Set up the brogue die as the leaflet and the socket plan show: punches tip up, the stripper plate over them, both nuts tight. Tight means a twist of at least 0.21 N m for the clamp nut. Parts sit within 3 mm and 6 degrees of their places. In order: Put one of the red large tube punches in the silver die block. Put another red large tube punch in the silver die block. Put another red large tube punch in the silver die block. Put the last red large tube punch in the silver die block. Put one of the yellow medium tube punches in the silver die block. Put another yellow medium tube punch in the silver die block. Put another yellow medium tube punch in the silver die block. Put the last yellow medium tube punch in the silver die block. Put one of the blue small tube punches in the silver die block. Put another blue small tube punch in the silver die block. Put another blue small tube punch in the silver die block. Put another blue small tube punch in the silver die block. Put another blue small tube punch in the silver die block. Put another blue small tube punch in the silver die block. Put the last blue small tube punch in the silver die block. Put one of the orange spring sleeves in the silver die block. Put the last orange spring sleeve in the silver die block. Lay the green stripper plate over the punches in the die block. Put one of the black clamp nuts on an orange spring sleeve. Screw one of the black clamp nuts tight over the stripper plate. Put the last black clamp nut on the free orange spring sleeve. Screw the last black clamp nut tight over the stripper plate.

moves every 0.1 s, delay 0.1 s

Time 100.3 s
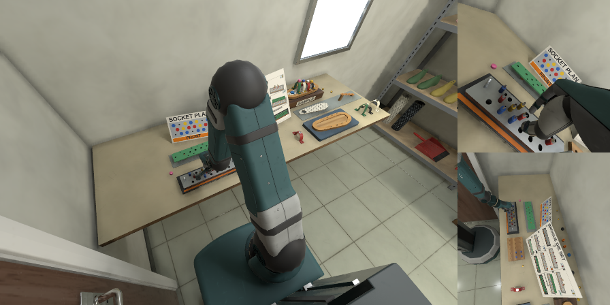C552 R477683373499600503455497589009t515529625i515564626m506542572e506548324 E477552

R550497531500515500500m500501502
R553500532500515500500
R554500532500515499500
R555500532500514499500
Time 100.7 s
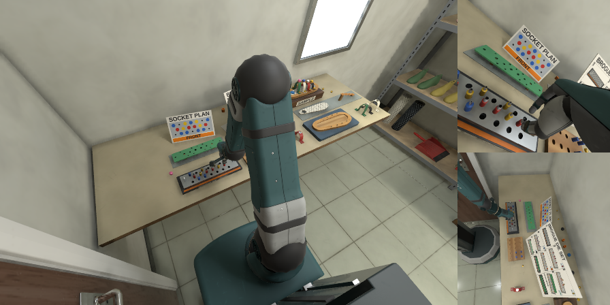C552 R498680386499600503476497597009t515530625i515564626m506543574e516546326 E477552

R555500532500514500500
R555500532500514500500
R555501532500513500500
R555501531500512499500
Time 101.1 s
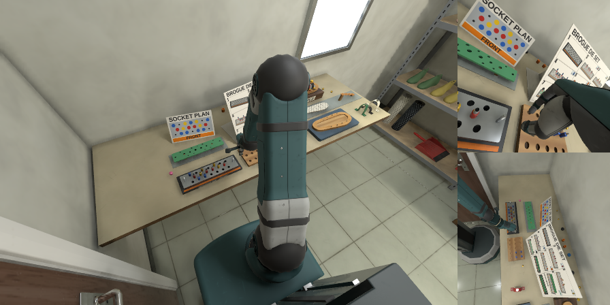C552 R519680398499600502496498600009t515530625i515564626m506543574e525548330 E477552

R555501531501511499500
R555500532501511499500
R551506528500510500500
R539521521500507500500
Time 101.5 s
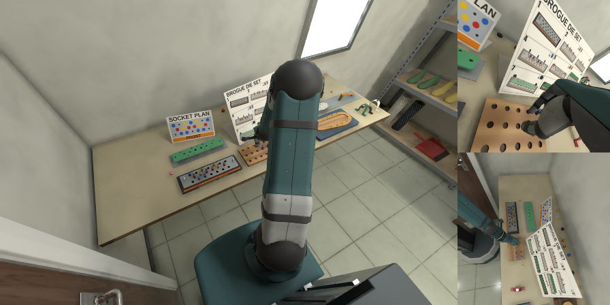C552 R538680409500600503510498599009t515530625i515564626m506543574e535552335 E477552

R525532513501504499500
R512533506
R504525501
R502513499
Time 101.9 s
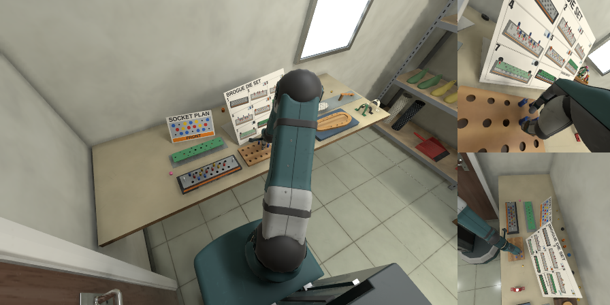C552 R549692415500600503517497599009t515530625i515564626m506543574e540562343 E477552

hold
hold
hold
Rt500505500i500494500
hold
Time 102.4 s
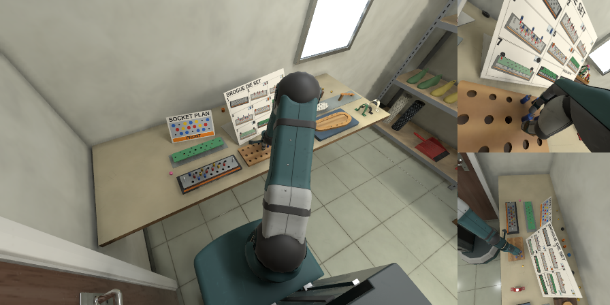C552 R549694415501600503517497599009t515530625i515564626m506543574e541564345 E477552

Rt500505500i500494500
Rt500505500i501494500
Rt500502499i500497499
Rt501505498i501493497m500500498
